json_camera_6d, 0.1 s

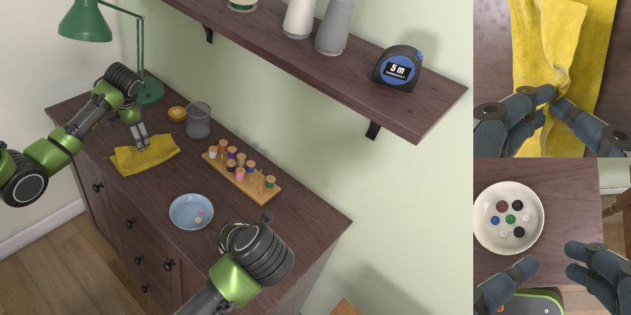R 27 217 771, 17 48 86, 73 53 -44, 22, tips 0 -20 145, 12 19 147, -12 19 147. L -293 -39 1099, 19 83 52, -56 -34 75, 0, tips 0 7 146, 12 -5 148, -12 -5 147. Camera 823, 8 -69 -72
{"right": {"position": [0.027, 0.217, 0.771], "rotation": [0.665, -0.702, 0.256, 0.727, 0.529, -0.438], "gripper": 0.022, "thumb": [0.000, -0.020, 0.145], "index": [0.012, 0.019, 0.147], "middle": [-0.012, 0.019, 0.147]}, "left": {"position": [-0.293, -0.039, 1.099], "rotation": [-0.804, 0.438, -0.402, -0.563, -0.341, 0.753], "gripper": 0.000, "thumb": [0.000, 0.007, 0.146], "index": [0.012, -0.005, 0.148], "middle": [-0.012, -0.005, 0.147]}}

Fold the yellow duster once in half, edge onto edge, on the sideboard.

{"right": {"position": [0.027, 0.217, 0.771], "rotation": [0.665, -0.702, 0.255, 0.727, 0.529, -0.438], "gripper": 0.023, "thumb": [0.000, -0.020, 0.145], "index": [0.012, 0.019, 0.147], "middle": [-0.012, 0.020, 0.147]}, "left": {"position": [-0.303, -0.043, 1.112], "rotation": [-0.801, 0.467, -0.375, -0.491, -0.154, 0.857], "gripper": 0.000, "thumb": [0.000, -0.004, 0.141], "index": [0.012, 0.006, 0.143], "middle": [-0.012, 0.004, 0.143]}}
